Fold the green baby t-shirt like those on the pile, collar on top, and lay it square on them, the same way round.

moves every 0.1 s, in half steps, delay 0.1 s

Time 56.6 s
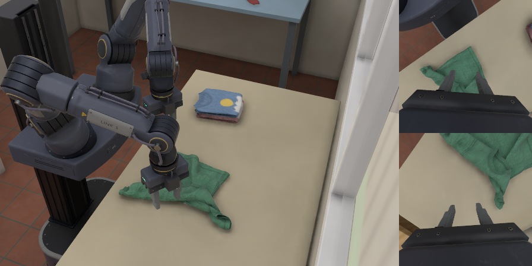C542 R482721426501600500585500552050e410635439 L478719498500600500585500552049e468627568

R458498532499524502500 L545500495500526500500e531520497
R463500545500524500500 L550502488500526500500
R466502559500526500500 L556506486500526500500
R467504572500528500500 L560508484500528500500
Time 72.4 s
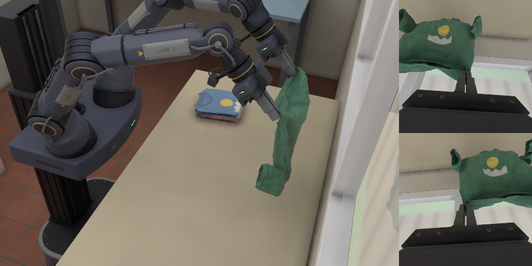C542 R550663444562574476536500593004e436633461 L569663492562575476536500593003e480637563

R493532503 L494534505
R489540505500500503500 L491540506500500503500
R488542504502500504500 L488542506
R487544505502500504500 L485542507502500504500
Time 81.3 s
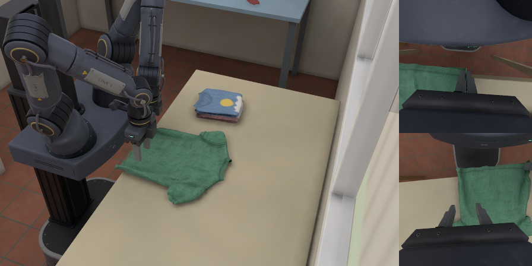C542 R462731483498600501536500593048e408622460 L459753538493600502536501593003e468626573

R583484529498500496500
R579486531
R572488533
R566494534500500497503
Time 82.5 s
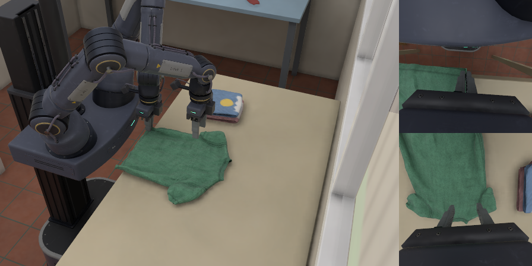C542 R506731509498600498536503593052e447637474 L459753538493600502536501593003e467626573

R544516555
R537514548498500499500
R530510538
R521508529
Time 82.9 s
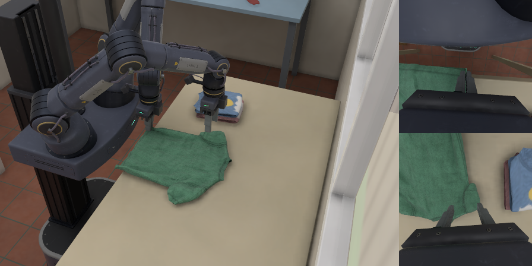C542 R515734521498600496536505593055e457644484 L459753538493600502536501593003e467626573

R510504514500500500500
hold
hold
hold
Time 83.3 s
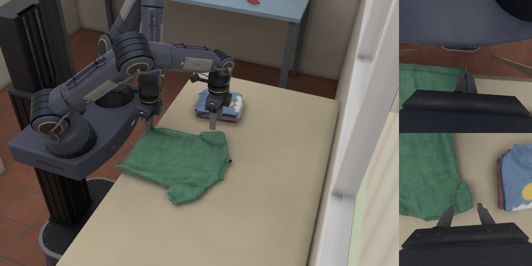C542 R518736525498600495536505593055e459647488 L459753538493600502536501593003e467626573

hold
hold
R498498499
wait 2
R500508503497500500500
R504520505494500501495
R504532508
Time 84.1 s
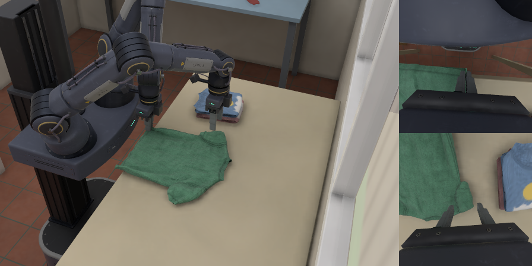C542 R519737525498600494536506593055e460647488 L459753538493600502536501593003e467626573

R504538508494500501492
R506540509494500501500
R506540509494500501500
R504536508496500502500
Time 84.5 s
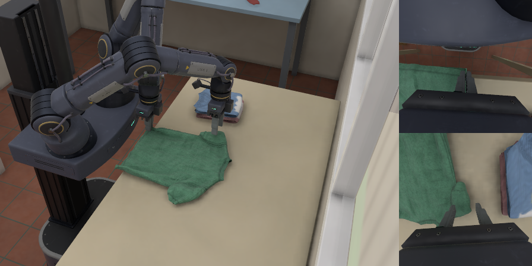C542 R520745527496599490536510593047e463652492 L459753538493600502536501593003e467626573

R502530504
R500522503
R499518502
R498514499
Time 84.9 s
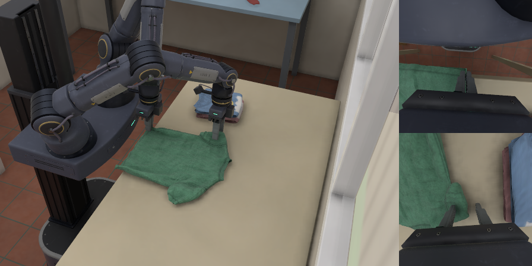C542 R521751528495599489536512593047e466656495 L459753538493600502536501593003e467626573

R498512499
R498510499
R497506500
hold
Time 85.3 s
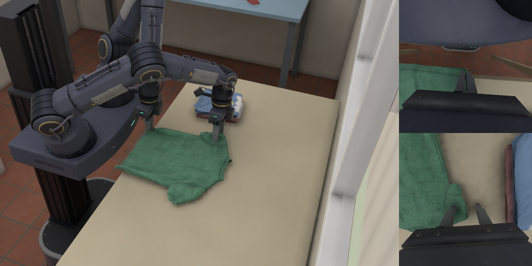C542 R521753528496599489536512593047e467657495 L459753538493600502536501593003e467626573

hold
R497506498497500500494
R496506495497500500488
R493506493
R494506491499500502483
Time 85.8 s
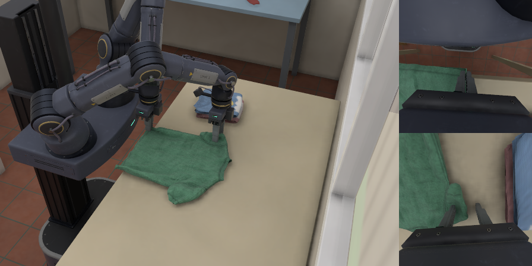C542 R521753528496599489536512593048e467657495 L459753538493600502536501593003e468626573

R494506488
R492504487497500500487
R492504487
R494502491500500500493
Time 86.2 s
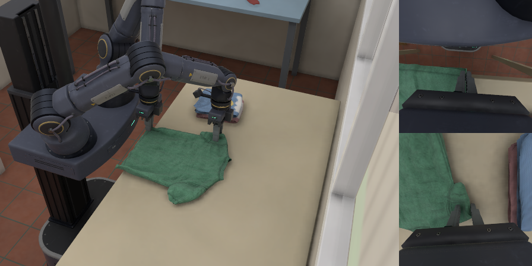C542 R520754526496599489536512593024e467657495 L459753538493600502536501593003e468626573

R494502491
R496504492500498500495
R496504492
R495504494500500500493
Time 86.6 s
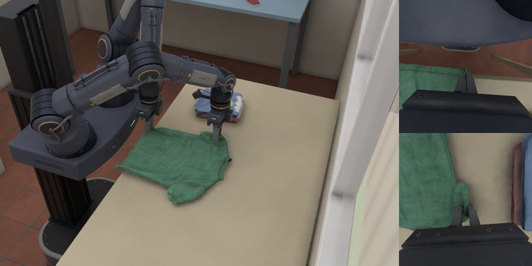C542 R520753525496599489535512593014e466656493 L459753538493600502536501593003e468626573

R494504491500500500493
R492506490e502504490
Re504506491
hold
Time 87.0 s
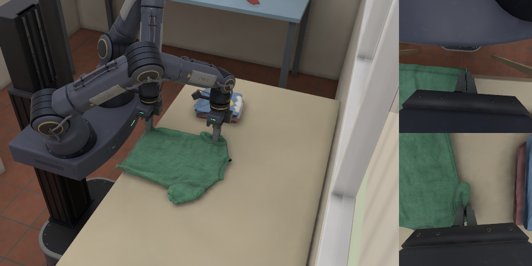C542 R519753523496599489535512593005e466655492 L459753538493600502536501593003e468626573

hold
hold
R495500497503500500500 L498496499504500498500
R495494497507500497500 L498494499507500497500
R495488494510500497500 L497490498508500496500
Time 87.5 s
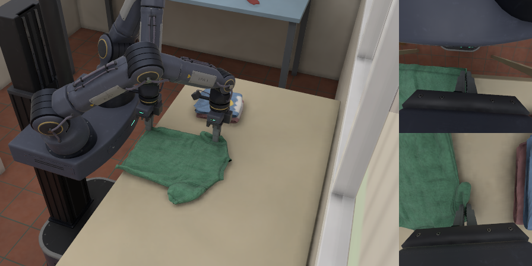C542 R519753523497599490535510593005e466655491 L459753538494600504536499593003e467626572

R496482495511500495500 L497490498508500496500
R495478494513500495500 L496488495510500497500
R494478491513500495500 L496488495510500497500
R492478487513500495500 L496488495511500495500
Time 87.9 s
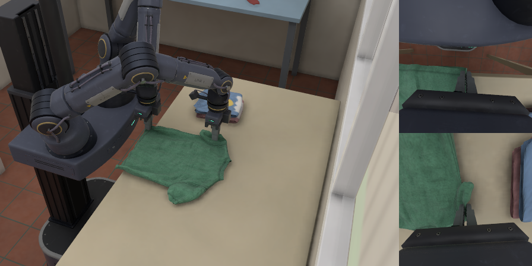C542 R519750522500600499535501593005e463652485 L459751537496599510536492593003e465625571

R491478484516500494500 L496488492513500495500
R491478481517500493500 L494490488513500495500
R490478476517500493500 L494490488513500495500
R488480475516500494500 L492490487513500495500
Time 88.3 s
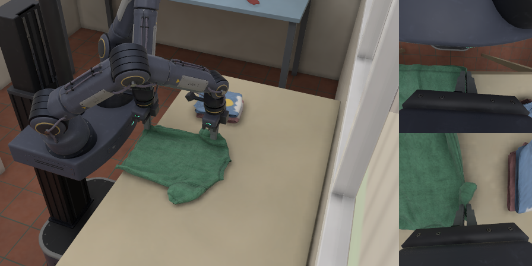C542 R517745518504599510535489593005e459648476 L458749535500598519536483592003e463625566

R488482472519500494500 L491490484513498495500e498508472
R487488469519500494500 L491492484513500495500e500510468
R486490468519500494500 L493494485513500495500
R486492468519500494500 L491496484513500495500
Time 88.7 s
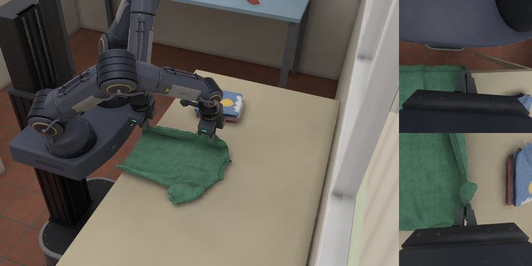C542 R515742512509597523534475591005e453646465 L457747532503596528535472590003e462626561

R486496468519500494500 L491498484513500495500
R486502468517500493500 L491500484515500493500
R486506471517500493500 L493502485515500493500
R488508475517500493500 L493504485513500495500
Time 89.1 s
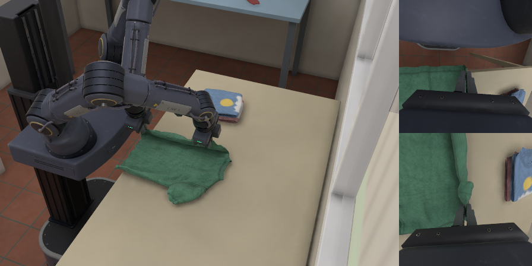C542 R512742505514592536533462586005e447646453 L455747528507592538533462586003e460629552

R489510478519500494500 L494506488512500496500
R491514481517500493500 L494506491511500495500
R493516483516500494500 L496508492512500494500
R494516488516500494500 L496508495512500494500
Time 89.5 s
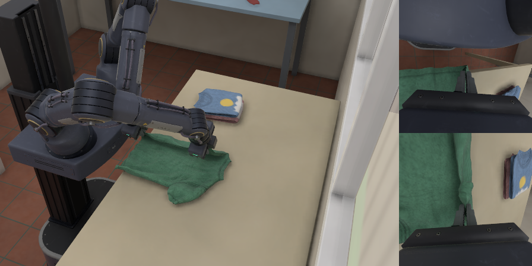C542 R510745500518586547531449581005e442651443 L454748526510588546532453583003e458632544

R494516491515500496500 L498508496511500495500
R495516494513500495500 L498508499510500497500
R497516498512500494500 L497508500510500497500
R498514499511500495500 L498508499507500497500
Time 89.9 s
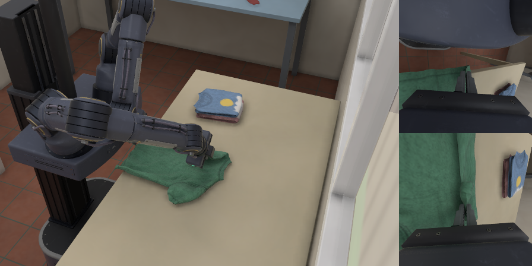C542 R510748498521580556529440575005e440658435 L454750525513584553530446579003e457636538

R498510499508502496500 L499506502507500497500
hold
R498502503
hold
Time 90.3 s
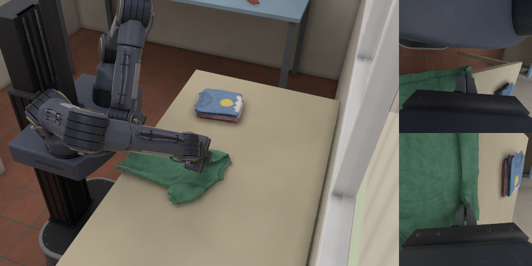C542 R509750498524577560528436572005e438663431 L454751524514582556529443576003e456639535

hold
R499498502
hold
hold
R499500504 L499500502
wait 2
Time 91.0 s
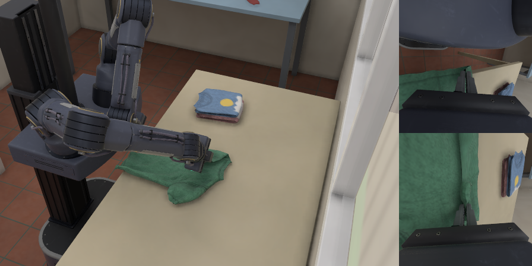C542 R509750498524577560528436572005e438663431 L454751524514582556529443576003e456639535

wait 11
R501496506500498500519 L500496507500500500521
R501492508 L502492511
R502490511 L504492512
R501492508 L503492510
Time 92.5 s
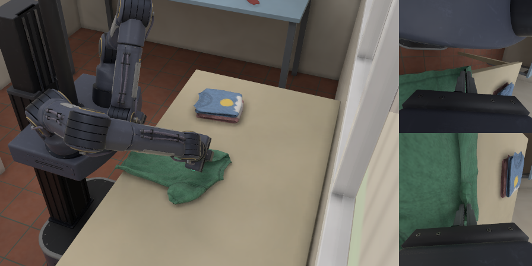C542 R510750499523577560527436572005e439663431 L454750525514582556529443576003e456638535

R500494503 L500494503
R496494495 L496494495
R494494488 L492496490
R492494487e488506486 L492496487
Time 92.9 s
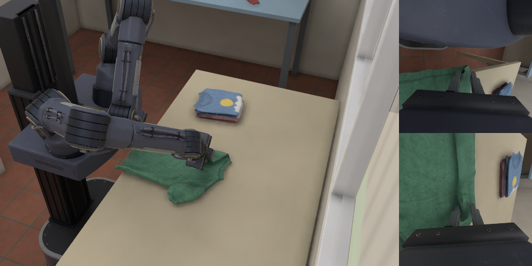C542 R510749499523577560527436572024e439662431 L455749525514582556529443576024e456637536

R493494485e486506488 L491494484
R493494485 L491494484
R491494484 L491494484
R491490484 L493492485
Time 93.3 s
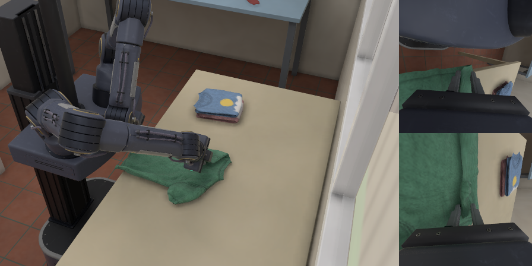C542 R509748495523577560527436572024e436662429 L453748522514582556529443576024e455638535

R491488484497500500500 L493488485497500500500
R493484485495500504500 L491484484493500503500
R491478484489500505500 L491480484490500503500
R491476481487500505500 L493476483487500505500
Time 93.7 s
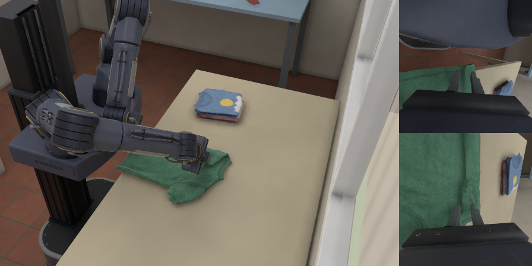C542 R507746492522578559528437573024e433660429 L452746518513583554530444578024e454637536

R491474481485500504500 L491472481484500506500
R493474483485500504500 L491474481484500506500
R492478487487500505500 L492480487488500504500
R494482491489500505500 L494484491490500503500
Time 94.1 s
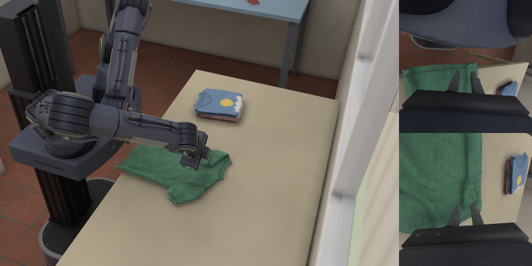C542 R505741487520584550530446579024e431652433 L450741514510588546532454583024e454633541

R498490496 L498490496
hold
hold
hold
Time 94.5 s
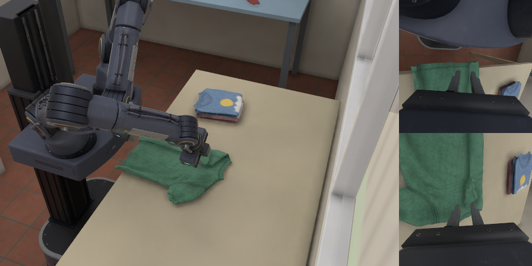C542 R505738486518587546531450581024e430649435 L450739512509590542533458585024e455632544

hold
hold
L498500503
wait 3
R490496493497500500500 L508498506494500501500
R481492485496500502503 L516494509488500504500
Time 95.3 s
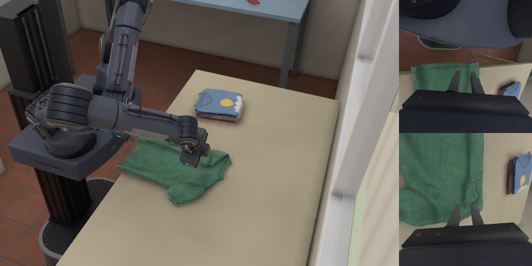C542 R505738486518587546531450581024e430649435 L450739512509591542533458585024e455632543

R476488476493500503500 L524492512484500506500
R472486471490500503500 L528490512481500506503
R466486464489500505500 L532490513481500506500
R463486462489500505500 L535490512478502507500
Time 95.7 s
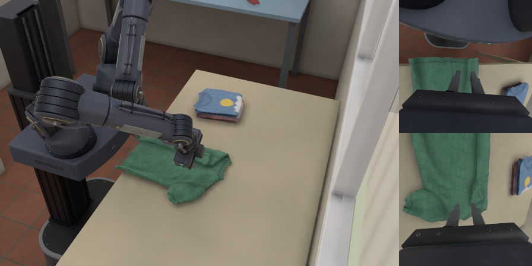C542 R500736480516589542532455584027e426646436 L455738514505595530534470589024e458628552

R461484458488500504500 L539488515475502507500
R460482460487500505504 L540488516474500509500
R458482459487500505500 L541488514473500508500
R457486460488500506500 L542488513473500508500
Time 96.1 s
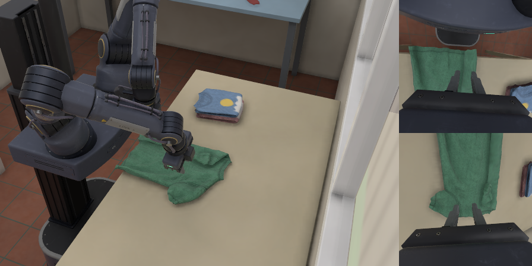C542 R492733471513593534533464587031e418640438 L463735517499599513536488593027e462625566

R456488462488500504500 L543488508473500508500
R458488466488500504503e467482509 L543490508474500509500
R461490472489500505500 L541494504474500509500
R462494478491500506500 L542496500475500507503
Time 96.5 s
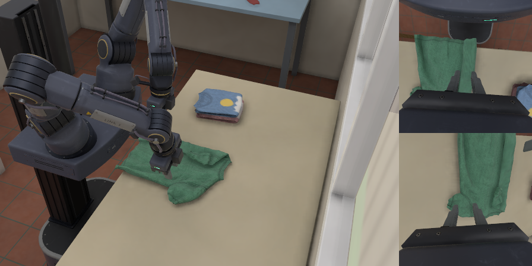C542 R483731463510596525534473590034e410635440 L473733519493600494536508593027e466624579

R460498484492500504500 L542498495475500507500
R458498487490500503503 L545500492474498509500
R454500492492500501500 L549504490474498509500
R450500494493500503500 L554510486473500508500
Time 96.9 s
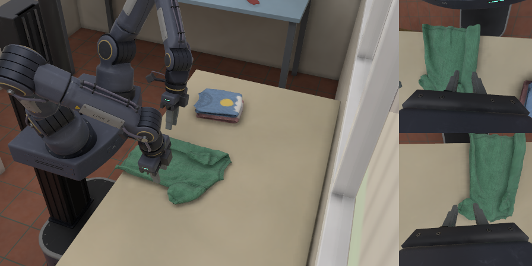C542 R475730459508598519535479591037e405631443 L482733517487596476534527590030e470626588

R446498497493500503500 L558512484471500509500
R445498498492500504504 L559514482471500509500e563550539
R444498500492500504500 L560514484471498509500e565558540
R447500499493500503500 L558514484471498509500e560560537
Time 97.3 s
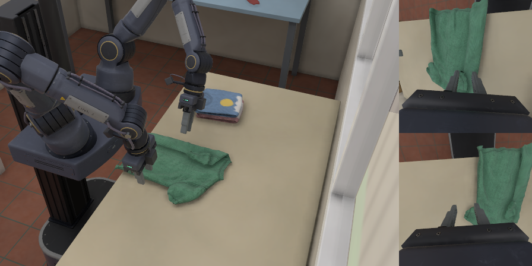C542 R464730458506599514535485592041e398627449 L494736514482588457532547583030e481634595

R447500499493500503500 L556514483473498508500e555562533
R450498502 L553514483475500507500
R454498502496500502500 L548514484478500507500
R462498502496500502503 L541512487481498506503
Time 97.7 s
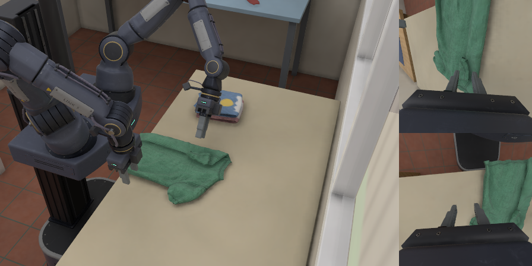C542 R453730458504599510536489593041e391623456 L506740510477578441528563572030e493647602

R468500500496500502500 L531508490485498504500
R478500500 L522504493489500502500
R487500501 L511502498494500501500
R494498501
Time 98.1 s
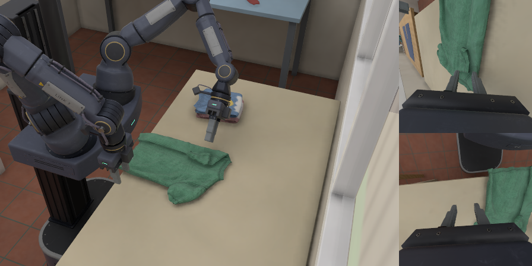C542 R448731458503600508536491593043e387621461 L513741508475571434526571566032e499656606

hold
hold
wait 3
L498498499
L497498498
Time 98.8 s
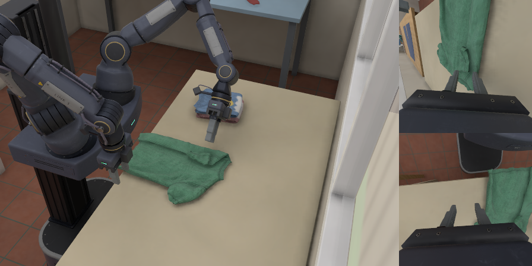C542 R447730458503600508536491593044e386621461 L513741508475571434525571566033e499657606

hold
hold
hold
L498504499
L498508496
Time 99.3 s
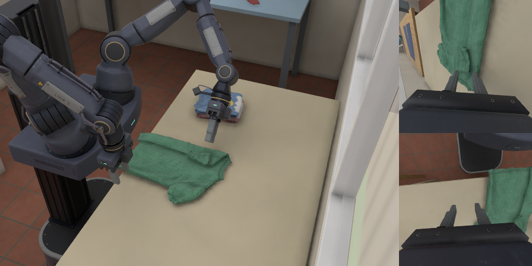C542 R447730458503600508536491593044e386621461 L512741508475571434525571566033e499657606

L497514493
L496516492500500500497
L494518491500500500497
L494516491
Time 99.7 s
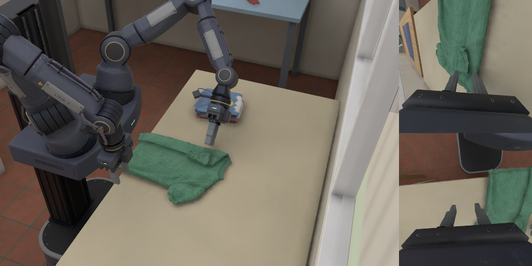C542 R447730458503600508536491593044e386621461 L512744506475571434525571566033e501659604

L496514492
L496510492
L494508491
L494504491
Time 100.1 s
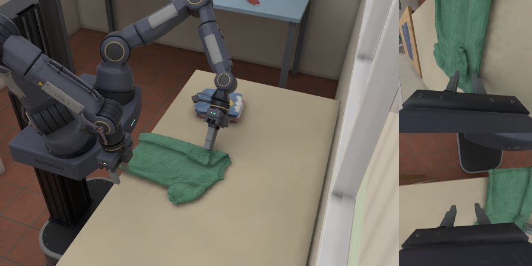C542 R447730458503600508536491593044e386621461 L512747505475571434525571566030e502661603

L494502491
L496500492
L494500491
L494500491500500500495
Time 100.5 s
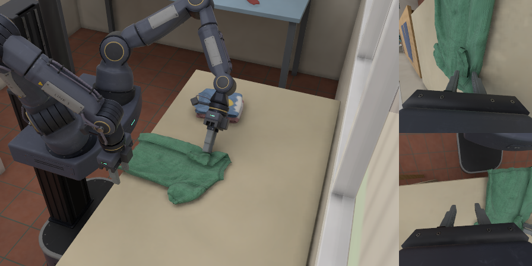C542 R447730458503600508536491593044e386621461 L511748503475571434525571566030e503661601

L494502491
L494502491500500500492
L494502491
L496500492500500500492
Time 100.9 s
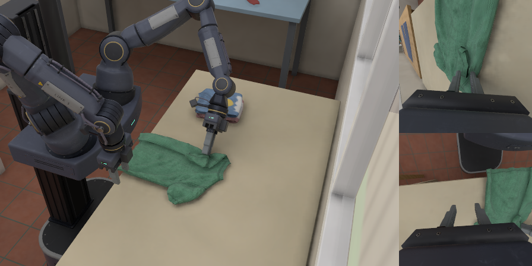C542 R447730458503600508536491593044e386621461 L510749500475571434525571566022e503662599

L498502496
L498504499500500500486
L499506502
L499508504
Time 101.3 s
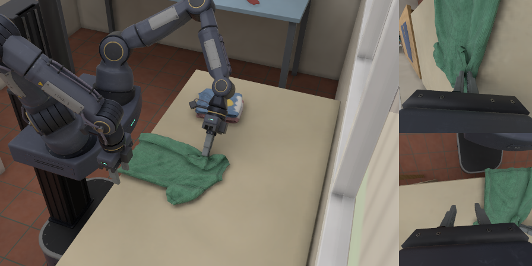C542 R447730458503600508536491593044e386621461 L509750499474571434525571566000e504662598

hold
hold
L499498502
hold
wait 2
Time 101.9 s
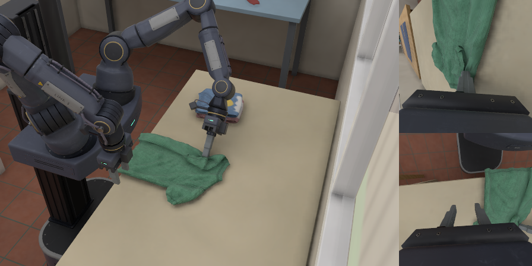C542 R447730458503600508536491593044e386621461 L510751500475571434525571566000e504663598

L498496496498500499516
L496492492498500499532
L494490488500500500500
L494488488500500500540
L494488488500500500540
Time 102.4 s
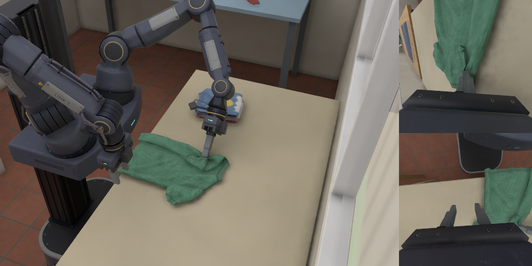C542 R447730458503600508536491593044e386621461 L509750498475570434525571566006e504662597

L494488491500500500528
L496492495
hold
hold
